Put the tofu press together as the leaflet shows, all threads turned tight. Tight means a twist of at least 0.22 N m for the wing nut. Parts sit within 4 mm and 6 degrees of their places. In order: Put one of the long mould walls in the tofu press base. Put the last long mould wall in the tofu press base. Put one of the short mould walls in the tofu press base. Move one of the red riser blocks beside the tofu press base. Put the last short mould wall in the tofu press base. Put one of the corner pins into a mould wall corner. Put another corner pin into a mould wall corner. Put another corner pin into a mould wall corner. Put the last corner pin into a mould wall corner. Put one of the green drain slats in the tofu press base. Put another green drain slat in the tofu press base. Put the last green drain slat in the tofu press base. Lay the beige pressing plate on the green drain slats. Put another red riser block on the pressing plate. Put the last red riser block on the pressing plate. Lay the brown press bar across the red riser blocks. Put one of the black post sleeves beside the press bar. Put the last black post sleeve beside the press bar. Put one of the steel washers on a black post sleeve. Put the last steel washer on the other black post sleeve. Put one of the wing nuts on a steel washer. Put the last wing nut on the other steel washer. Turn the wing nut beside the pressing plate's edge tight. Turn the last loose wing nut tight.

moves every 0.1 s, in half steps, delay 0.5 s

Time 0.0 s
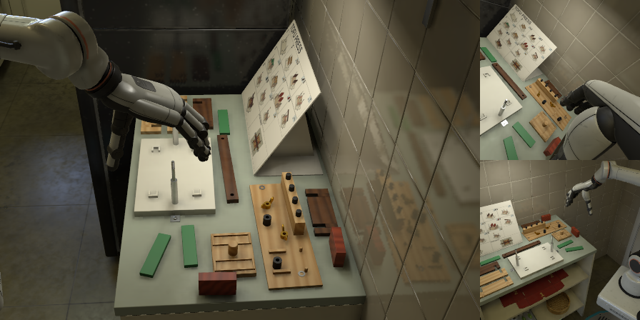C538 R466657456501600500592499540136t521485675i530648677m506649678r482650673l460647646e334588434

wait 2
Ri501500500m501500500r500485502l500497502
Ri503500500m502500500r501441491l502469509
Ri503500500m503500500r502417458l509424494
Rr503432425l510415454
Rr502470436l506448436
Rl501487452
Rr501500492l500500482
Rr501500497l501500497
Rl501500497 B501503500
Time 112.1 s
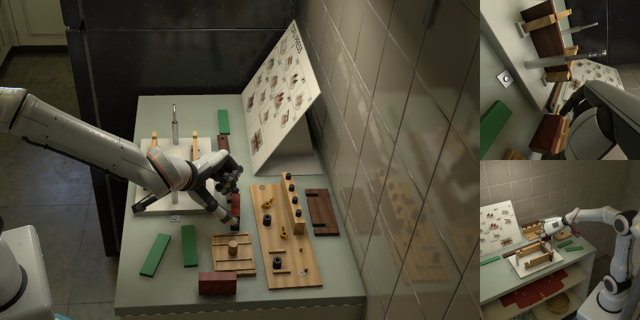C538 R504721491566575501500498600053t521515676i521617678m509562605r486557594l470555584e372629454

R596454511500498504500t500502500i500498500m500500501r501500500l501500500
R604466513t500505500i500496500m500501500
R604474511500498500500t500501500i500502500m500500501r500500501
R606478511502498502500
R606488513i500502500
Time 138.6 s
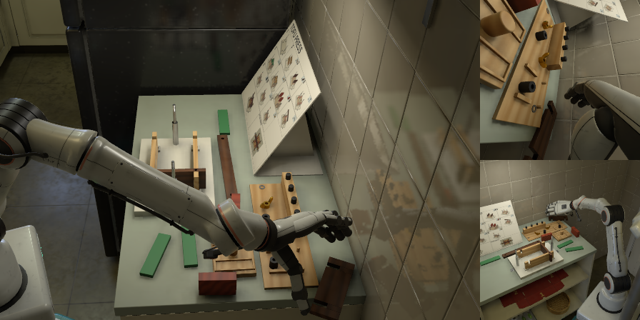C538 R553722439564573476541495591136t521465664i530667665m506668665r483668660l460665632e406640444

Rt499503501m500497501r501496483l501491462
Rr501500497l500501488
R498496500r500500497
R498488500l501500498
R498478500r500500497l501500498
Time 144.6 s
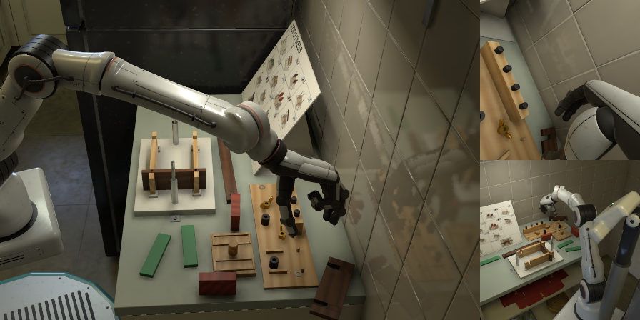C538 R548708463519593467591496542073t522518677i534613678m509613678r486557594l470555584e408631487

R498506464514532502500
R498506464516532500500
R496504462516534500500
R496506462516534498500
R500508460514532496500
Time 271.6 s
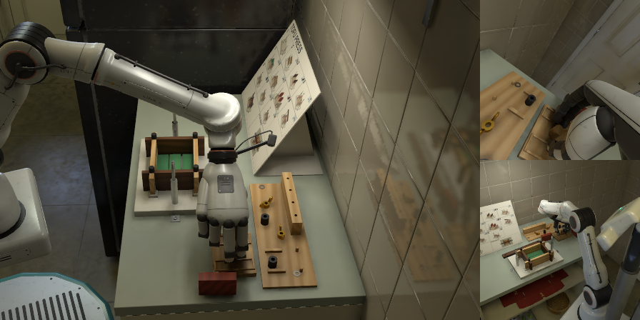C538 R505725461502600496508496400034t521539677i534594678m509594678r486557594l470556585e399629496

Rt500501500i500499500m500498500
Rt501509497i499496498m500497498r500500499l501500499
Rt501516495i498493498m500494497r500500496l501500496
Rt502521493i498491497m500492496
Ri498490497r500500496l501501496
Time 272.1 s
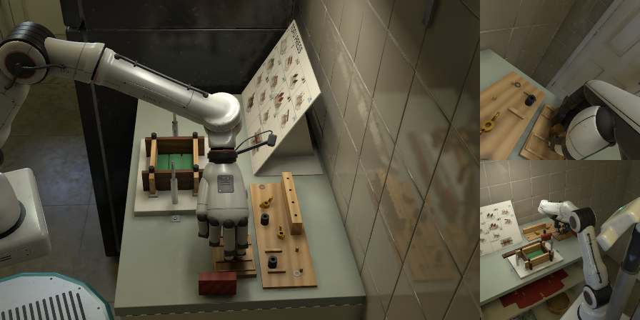C538 R506725461502600496508496400018t521547678i534586678m509586678r486557594l470556585e399629496

Rt504521494m499491497r500500496l501501496
Rt505521493r500501496
Rr500501496l500501497
Rt506521493i498490497r500501496l500501497
R496486502
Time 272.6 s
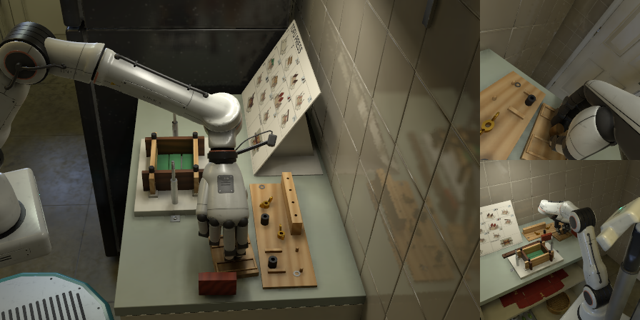C538 R506725461502600496508496400015t519548677i534585678m509584678r486557590l470556581e399629496

R496464502m500493497r500501496l500501497
R494438508t504520494l500501497
R488418518t501518495i498489497m500493497r499502498
R480410532r499502499l500501499
R474410546r499502499
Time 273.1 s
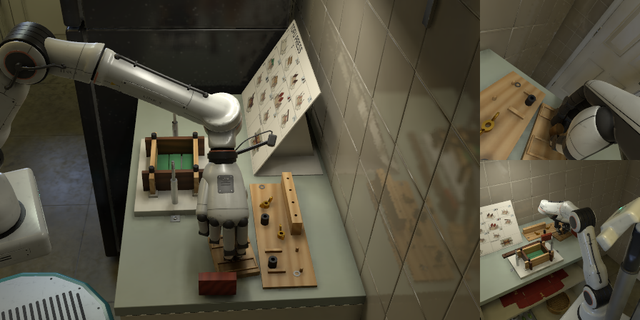C538 R505725461501600496508496400014t519548677i534585678m508583678r486557584l470558576e399629496

R468416558500502500500i498489496r500502499
R462422564500502498500
R460428570
R458428572500500500500
R458436574
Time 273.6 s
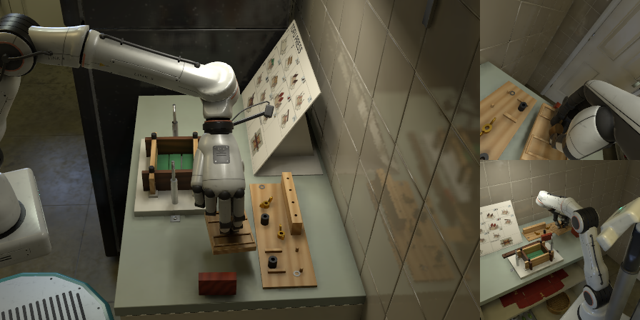C538 R502706466502600496508495400011t521551677i534585679m508582677r486560580l469559573e392625498

R454446578500500500500
R451462584
R449480588500500500500
R447502590500500500500
R447520590500500500500
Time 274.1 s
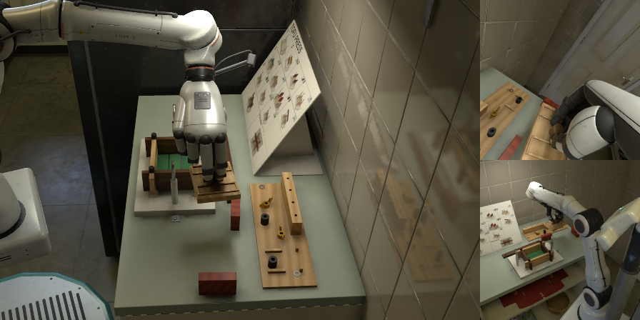C538 R492686484504600495507495400010t520551677i534584678m508582677r486561580l469560572e381620502

R449534588
R451540584500500500500
R454548580
R458556570500502500500
R470558550
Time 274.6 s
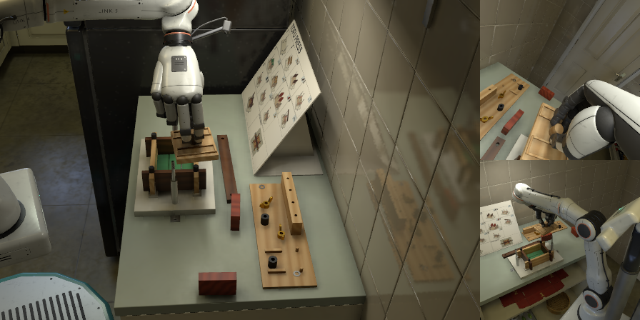C538 R479680507506600494507493400010t520551677i534584678m508582677r486561580l469560572e372617505

R484552524
R494534506
R496514500
hold
hold
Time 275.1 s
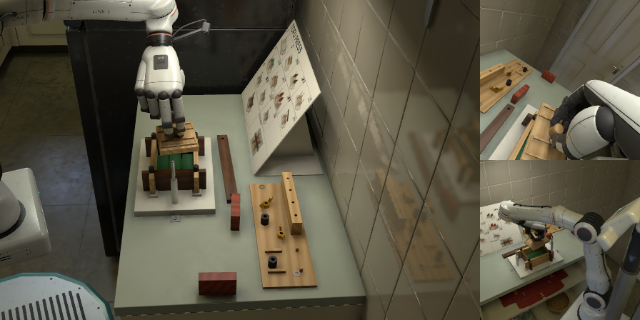C538 R467693528508599492506492401010t520551677i534584678m508582677r486561580l469560572e369617509

hold
hold
R500498498
R500500496
R500500496
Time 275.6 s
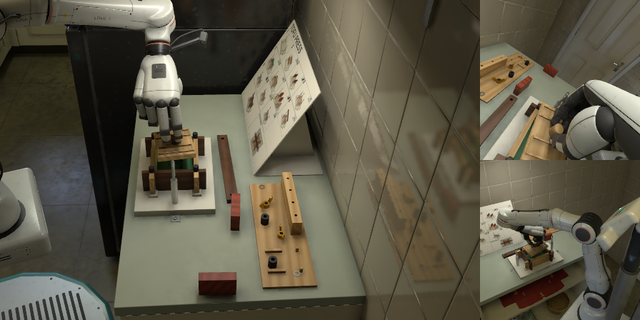C538 R465699530507600493506493400010t520551677i534584678m508582677r486561580l469560572e370618511

hold
hold
R496508500502504500500
R492516500502508498500
R492520498502510498500
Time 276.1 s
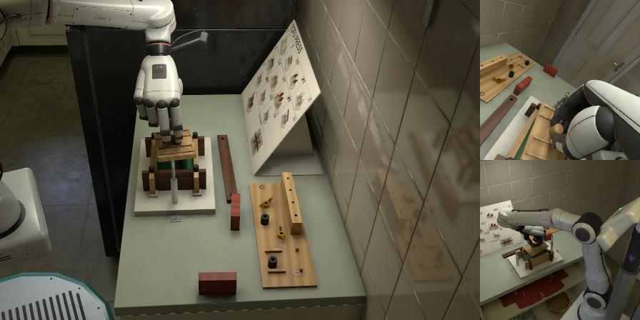C538 R466700530507600493506493400010t520551677i534584678m508582677r486561580l469560572e370618510

R496516500
R498514500502504500500
R498512500502502502500
R498510498502500502500
R500508498502500504500
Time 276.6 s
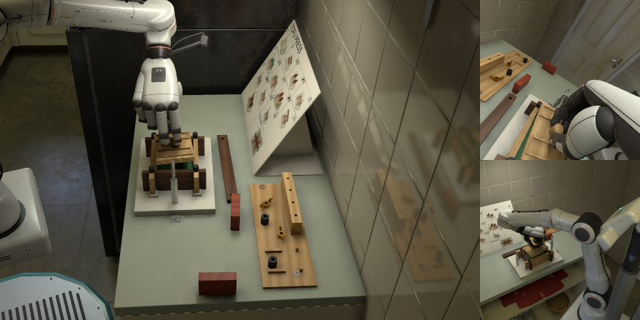C538 R465702530507600494502494400010t520551677i534584678m508582677r486561580l469560572e370618511

R500506496502500504500t501516494i497488496
R500508496502500504500
hold
hold
hold
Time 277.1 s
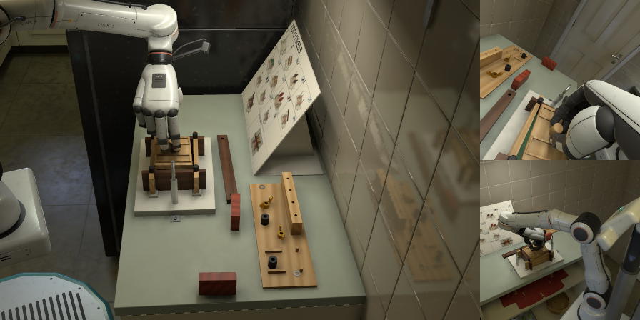C538 R465706531505600496499496400010t520552677i535585678m508582677r486561580l469560572e372618511

hold
R500506496502500502500
R502514496504500504500
R500526496502498504500
R498534496502498502500
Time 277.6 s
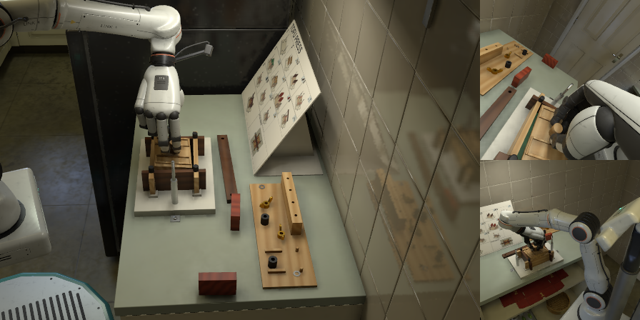C538 R465707530503600497499497400011t520551676i535585678m508581677r486561580l469560572e373619512

R498538496
R496536498500500500500t504517495i497487495m500499500
R494540500t506518495i498490497m500498500
R494544500
hold
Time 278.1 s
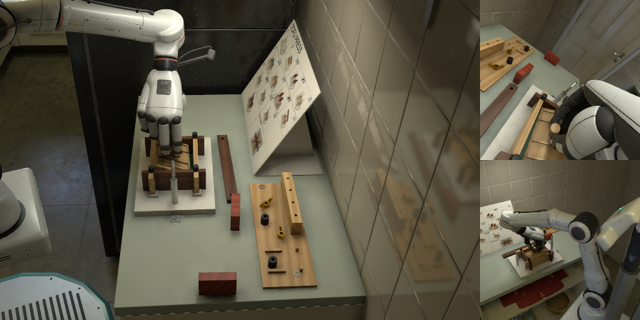C538 R465711530500600499500499400010t520551676i534585679m508580676r486561580l469560572e375619512

hold
R496530500
R498516500
R498506498
R500498498
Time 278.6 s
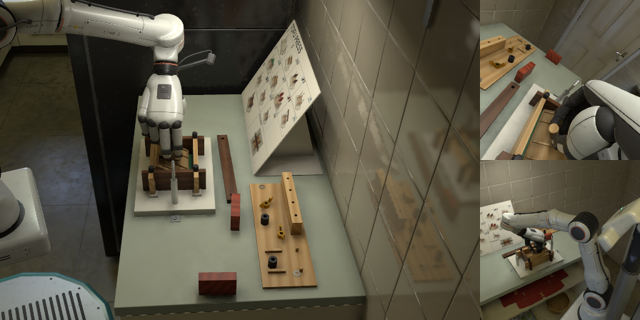C538 R466712530501600500500500400008t517552676i534584678m508578673r486561580l469560572e375619512

R502496496
R504498496
R506498498t503508497i499493498m500497500
R508500500
R506504498
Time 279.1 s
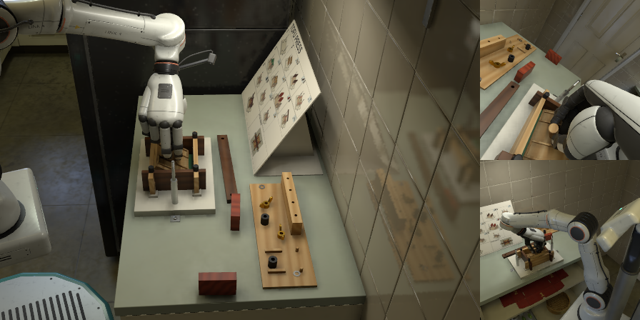C538 R466712530499600499500499400007t517553676i534585679m508577674r486561580l469560572e375620512

R504508500t504508498i499494498m500496499
R502510500
R502512500i499494498
Rt504509497i499493498m500495498
hold
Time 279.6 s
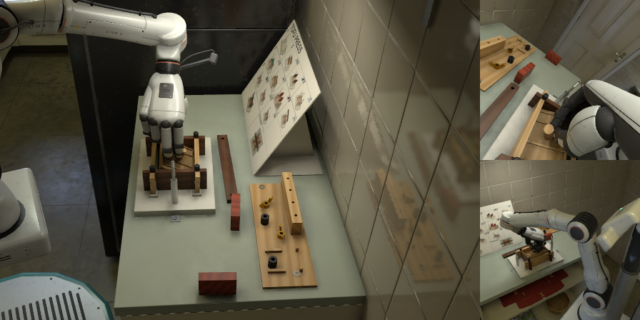C538 R466712530500600499500499400000t519563673i533578677m508576675r486561580l469560572e376620512

hold
R502502500
R496498498500500500500
R494500498
R492500500
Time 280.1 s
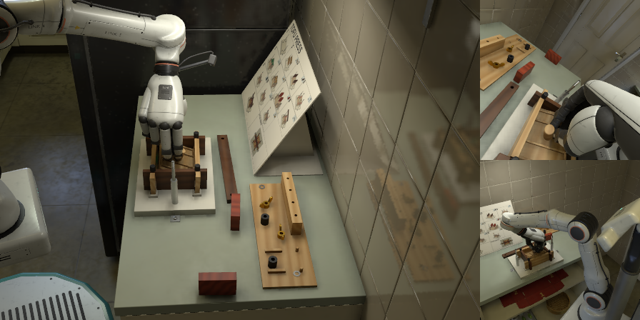C538 R466712529500600499500499400000t519563673i533578677m509576676r486561580l469560572e376620512

R492502500
R490504500
R490504498
R492502498t501496503i501504501m500499502r500496514l501496512
R492504498
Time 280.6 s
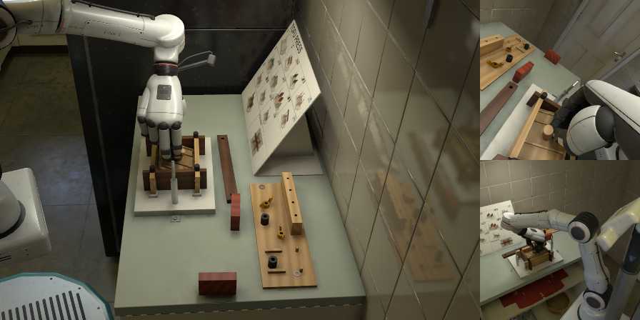C538 R465712529500600499500499400000t520564673i533576677m509576676r486561580l469560572e375619512

R490504500m500498501
R492504498t501501500i500499500m500499499
R494502498t502509497i499494499m500496498r500501497l501501498
Rt502516494i498491497m499493496r500500496l501501496
Rr500500496
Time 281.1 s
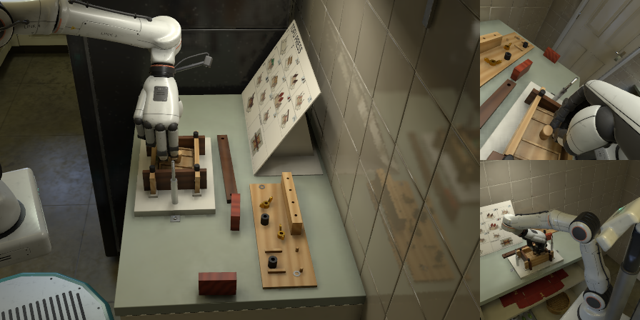C538 R463714529500600499500499400000t521561675i533578677m509576677r486558588l469556579e374619511

Rt501508497i499496499m500495498r500500496l501501496
Rt501504499i500498500m500497499r500500496l501501497
Rt501506498i499497499m500496498r500501496l501501497
Rt501508497m500495498r500501496l500501497
Rt501504498i500498499m500497499r500501496l500501497
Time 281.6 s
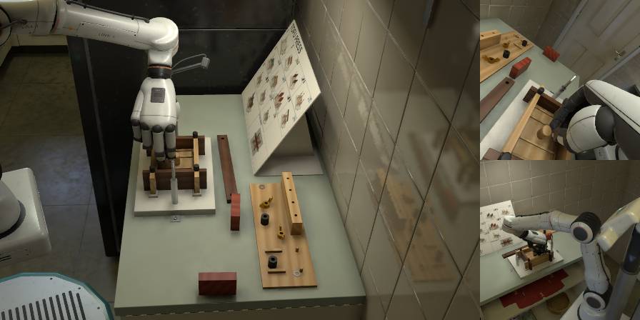C538 R461714529500600499500499400000t521563675i533576677m509575677r486557590l470556581e373618511

Rr500501496l500501497
Rr499501497l500501497
Rr499501498
R498496500r499502498
R498488500l500500499
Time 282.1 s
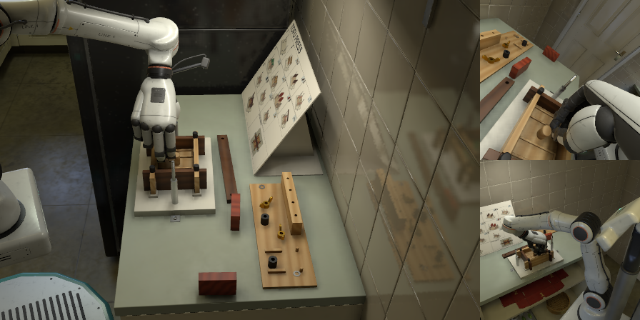C538 R461714529500600499500499400000t522563675i533577677m509575677r486558584l470558576e373618511

R496478500t500504499i499499500
R496466498t500498500i500502500m500502499r500499502l501498503
R498458498t500489501i500508500m500509500r500498505l501499506
R500458498t500485502i501510501m500512501r500499509l501497511
R500468498t500487501i500508501r500499507
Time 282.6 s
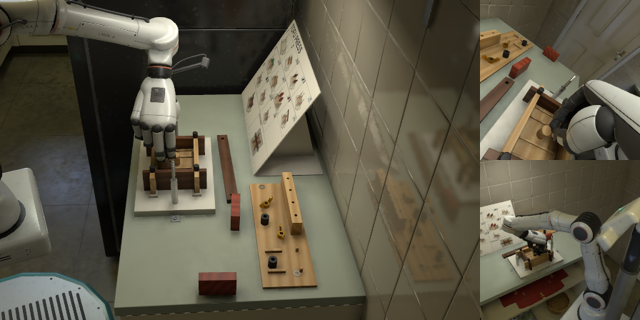C538 R461714529500600499500499400000t522562675i534576677m509575677r486560580l469559573e373618511

R498482500
Rr500500503l501500502
Rr500500503l501500501
R500500498r500500503
hold
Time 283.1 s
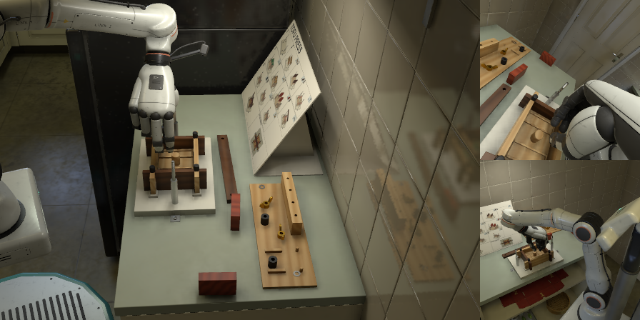C538 R461705529500600499500499400014t522550677i534585678m509585678r486558587l469556581e370618509

Rr500499502
R510508500
R524522500
R536534502
R540538504
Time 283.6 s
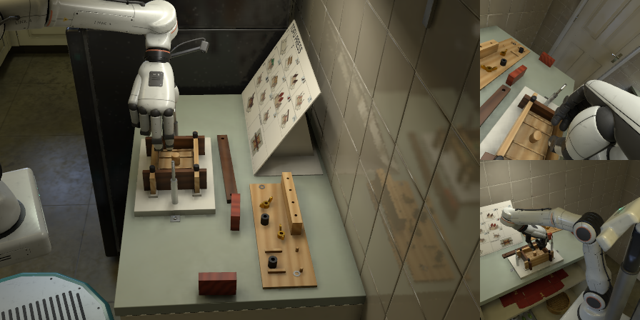C538 R461703529500600499500499400020t522546676i533587678m509587678r486558593l470556584e370618509

R532536504
R518530500
R504524498
R498520498
R496514496
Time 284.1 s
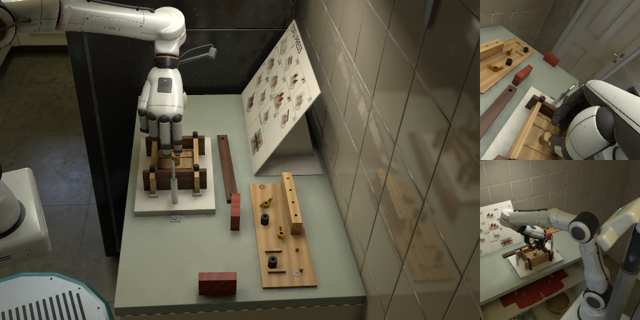C538 R467709530499600499500499400020t522546676i533587678m509587678r486557594l470556584e375619512

R494504494
R492498492
R492498492
R494498494
hold
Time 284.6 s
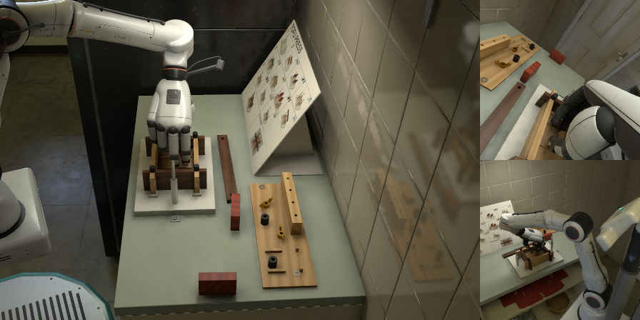C538 R470717530500600499500499400020t522546676i533587678m509587678r486557594l470556584e380622514

R500496500t499500501
R504494502
R504480504t499500500
R500460502
R498462500
